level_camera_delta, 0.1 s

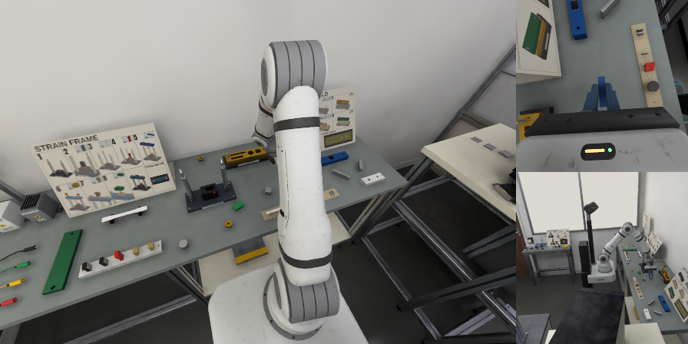R 134 629 598, 50 85 14, 26 1 -97, 13. Base. Camera 734, 0 75 67, 100 0 0

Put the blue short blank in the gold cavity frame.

R441498528499498503497 B500500500
